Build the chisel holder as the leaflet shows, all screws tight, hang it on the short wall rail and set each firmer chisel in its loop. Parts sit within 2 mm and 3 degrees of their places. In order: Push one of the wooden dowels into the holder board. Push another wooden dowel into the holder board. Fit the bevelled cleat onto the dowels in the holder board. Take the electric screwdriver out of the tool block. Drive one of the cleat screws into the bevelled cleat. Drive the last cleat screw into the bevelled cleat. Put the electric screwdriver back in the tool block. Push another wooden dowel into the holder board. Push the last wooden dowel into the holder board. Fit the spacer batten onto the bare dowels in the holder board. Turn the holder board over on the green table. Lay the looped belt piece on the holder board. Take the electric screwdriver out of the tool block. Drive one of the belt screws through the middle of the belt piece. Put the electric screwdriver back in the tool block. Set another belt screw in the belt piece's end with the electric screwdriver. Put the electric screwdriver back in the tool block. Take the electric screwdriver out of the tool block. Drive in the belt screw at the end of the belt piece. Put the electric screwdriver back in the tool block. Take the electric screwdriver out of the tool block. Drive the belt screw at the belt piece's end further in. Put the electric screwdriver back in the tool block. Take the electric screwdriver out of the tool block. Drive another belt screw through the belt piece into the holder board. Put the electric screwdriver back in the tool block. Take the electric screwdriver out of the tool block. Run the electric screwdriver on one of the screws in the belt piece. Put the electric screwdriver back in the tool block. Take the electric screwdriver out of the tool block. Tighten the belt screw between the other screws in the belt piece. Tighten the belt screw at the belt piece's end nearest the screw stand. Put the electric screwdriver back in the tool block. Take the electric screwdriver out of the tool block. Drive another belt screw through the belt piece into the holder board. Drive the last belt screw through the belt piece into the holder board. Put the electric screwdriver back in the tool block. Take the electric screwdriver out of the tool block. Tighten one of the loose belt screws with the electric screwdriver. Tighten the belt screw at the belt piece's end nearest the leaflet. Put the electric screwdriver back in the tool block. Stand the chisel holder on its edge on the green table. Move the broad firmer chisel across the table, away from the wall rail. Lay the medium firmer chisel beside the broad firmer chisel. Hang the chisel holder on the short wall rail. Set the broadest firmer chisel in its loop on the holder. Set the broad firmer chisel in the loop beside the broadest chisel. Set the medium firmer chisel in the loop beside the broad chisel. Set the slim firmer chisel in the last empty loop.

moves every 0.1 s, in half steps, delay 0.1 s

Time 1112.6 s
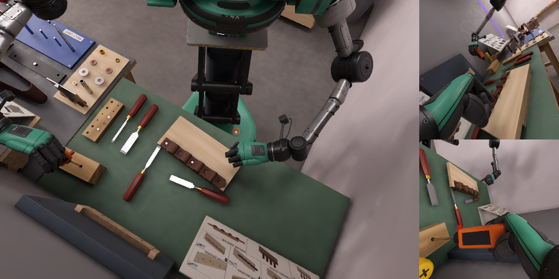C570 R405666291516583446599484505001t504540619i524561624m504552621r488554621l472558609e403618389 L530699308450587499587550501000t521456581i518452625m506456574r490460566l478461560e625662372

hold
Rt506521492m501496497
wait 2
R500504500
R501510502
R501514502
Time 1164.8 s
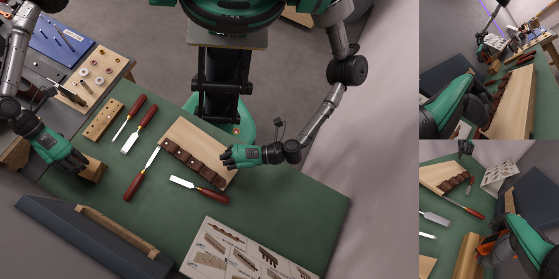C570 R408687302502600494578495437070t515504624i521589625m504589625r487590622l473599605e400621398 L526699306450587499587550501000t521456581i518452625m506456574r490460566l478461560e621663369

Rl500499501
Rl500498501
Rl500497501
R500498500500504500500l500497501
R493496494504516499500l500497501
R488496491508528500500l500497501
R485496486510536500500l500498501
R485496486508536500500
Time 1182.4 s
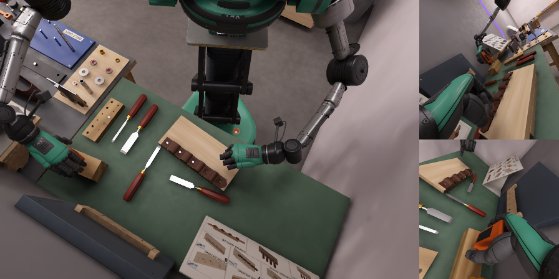C570 R405687301499600499579500439072t545502621i521590625m504590626r487590621l473592608e402623393 L526699306450586499586550501000t521456581i518452625m506456574r490460566l478461560e621663369

Rt481501503
Rt478502502
Rt479502501
hold
Rt500499500
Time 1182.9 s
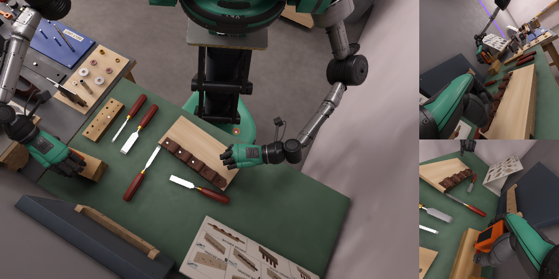C570 R405687301499600499579500439071t520504624i521590625m504590626r487590621l473592608e402623393 L526699306450586499586550501000t521456581i518452625m506456574r490460566l478461560e621663369

Rt516499499
Rt518499499
Rt517499498
Rt515500498
Rt513500498
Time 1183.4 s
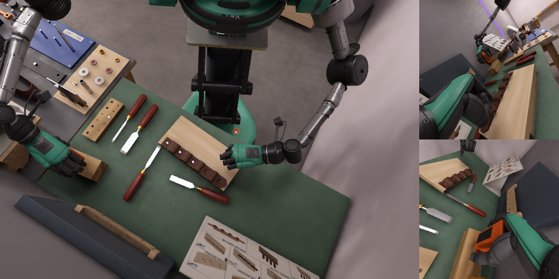C570 R405687301499600499579500439072t534502623i521590625m504590626r487590621l473592608e402623393 L526699306450586499586550501000t521456581i518452625m506456574r490460566l478461560e621663369

Rt506500499
Rt496500501
hold
hold
hold
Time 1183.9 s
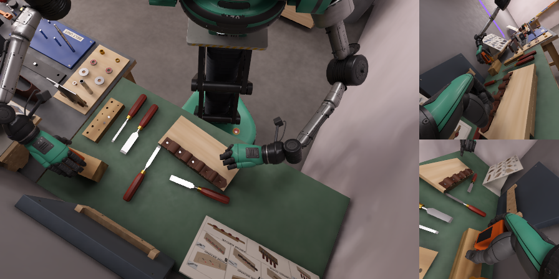C570 R405687301499600499579500439073t541502623i521590625m504590626r487590621l473592608e402623393 L526699306450586499586550501000t521456581i518452625m506456574r490460566l478461560e621663369

hold
hold
hold
hold
hold
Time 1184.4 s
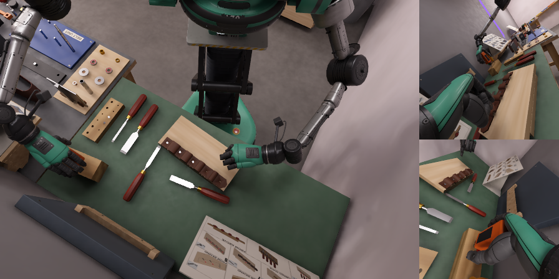C570 R405687301499600499579500439073t540502623i521590625m504590626r487590621l473592608e402623393 L526699306450586499586550501000t521456581i518452625m506456574r490460566l478461560e621663369

hold
hold
hold
hold
hold
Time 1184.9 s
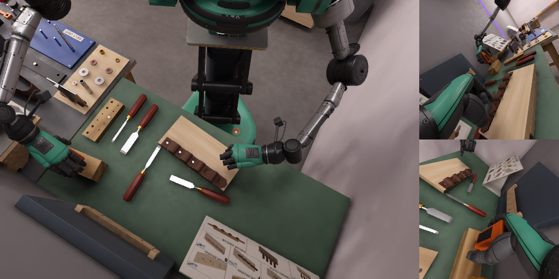C570 R405687301499600499579500439073t540502623i521590625m504590626r487590621l473592608e402623393 L526699306450586499586550501000t521456581i518452625m506456574r490460566l478461560e621663369

hold
hold
hold
hold
hold
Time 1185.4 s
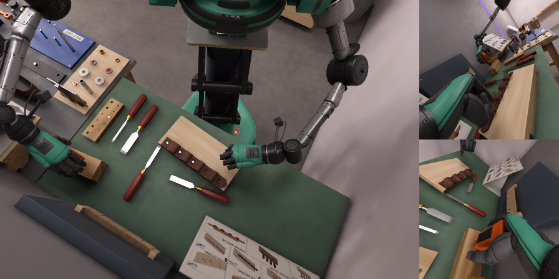C570 R405687301499600499579500439073t540502623i521590625m504590626r487590621l473592608e402623393 L526699306450586499586550501000t521456581i518452625m506456574r490460566l478461560e621663369

hold
hold
hold
hold
hold
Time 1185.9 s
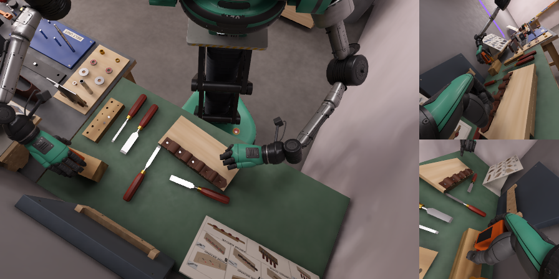C570 R405687301499600499579500439073t540502623i521590625m504590626r487590621l473592608e402623393 L526699306450586499586550501000t521456581i518452625m506456574r490460566l478461560e621663369

hold
hold
hold
hold
hold
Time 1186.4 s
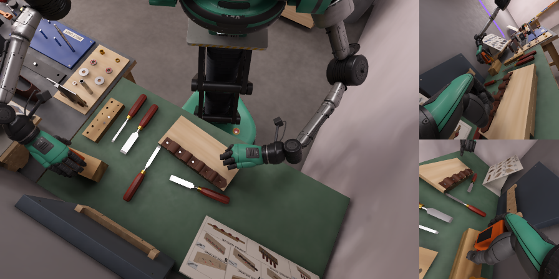C570 R405687301499600499579500439073t540502623i521590625m504590626r487590621l473592608e402623393 L526699306450586499586550501000t521456581i518452625m506456574r490460566l478461560e621663369

hold
hold
hold
hold
hold
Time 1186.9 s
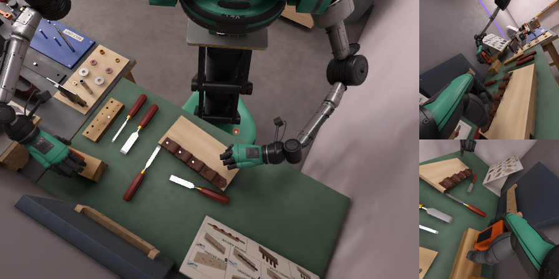C570 R405687301499600499579500439073t539502623i521590625m504590626r487590621l473592608e402623393 L526699306450586499586550501000t521456581i518452625m506456574r490460566l478461560e621663369

hold
hold
hold
hold
hold
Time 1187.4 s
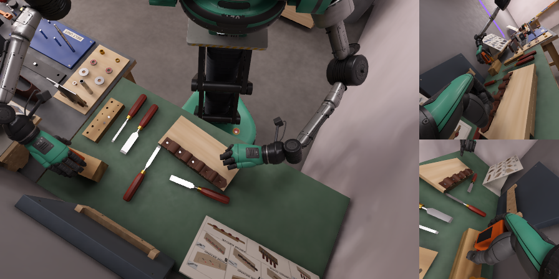C570 R405687301499600499579500439073t539502623i521590625m504590626r487590621l473592608e402623393 L526699306450586499586550501000t521456581i518452625m506456574r490460566l478461560e621663369

hold
hold
hold
hold
hold
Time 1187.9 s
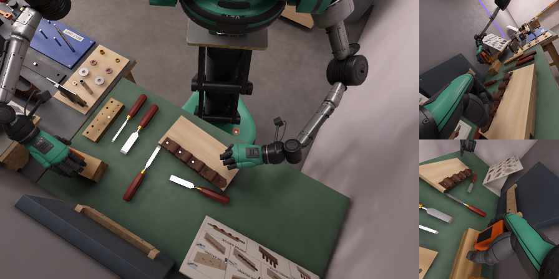C570 R405687301499600499579500439073t539502623i521590625m504590626r487590621l473592608e402623393 L526699306450586499586550501000t521456581i518452625m506456574r490460566l478461560e621663369

hold
hold
hold
hold
hold
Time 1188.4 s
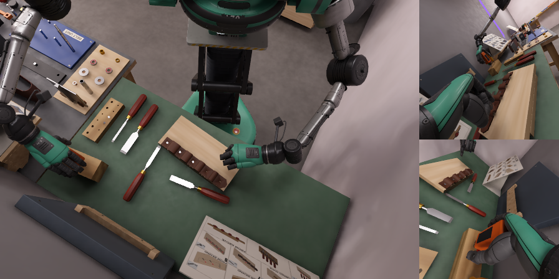C570 R405687301499600499579500439073t539502623i521590625m504590626r487590621l473592608e402623393 L526699306450586499586550501000t521456581i518452625m506456574r490460566l478461560e621663369

hold
hold
hold
hold
hold
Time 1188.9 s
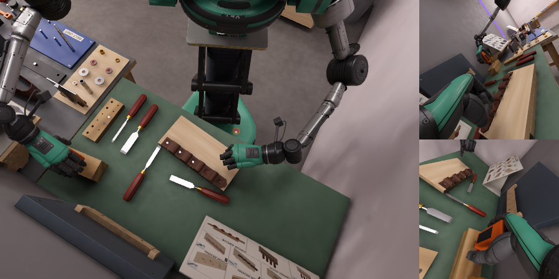C570 R405687301499600499579500439073t539502623i521590625m504590626r487590621l473592608e402623393 L526699306450586499586550501000t521456581i518452625m506456574r490460566l478461560e621663369

hold
hold
hold
hold
hold
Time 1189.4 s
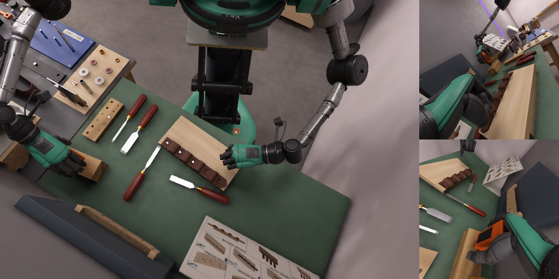C570 R405687301499600499579500439073t539502623i521590625m504590626r487590621l473592608e402623393 L526699306450586499586550501000t521456581i518452625m506456574r490460566l478461560e621663369

Rt502500499
Rt483501502
hold
hold
Rt496501500
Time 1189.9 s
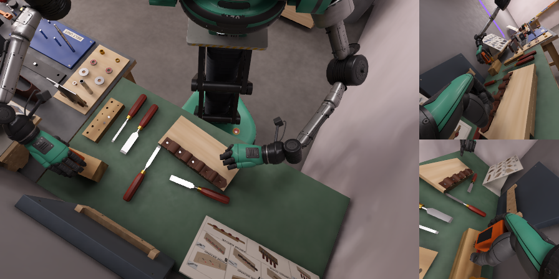C570 R405687301499600499579500439073t527502624i521590625m504590626r487590621l473592608e402623393 L526699306450586499586550501000t521456581i518452625m506456574r490460566l478461560e621663369

hold
hold
hold
hold
hold
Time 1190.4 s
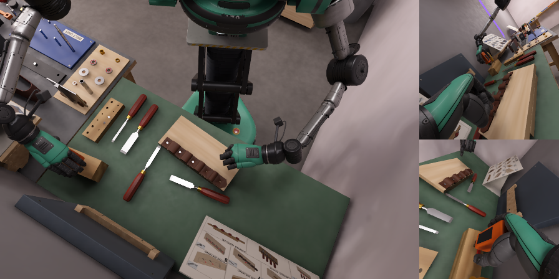C570 R405687301499600499579500439072t523503624i521590625m504590626r487590621l473592608e402623393 L526699306450586499586550501000t521456581i518452625m506456574r490460566l478461560e621663369

hold
hold
hold
hold
hold
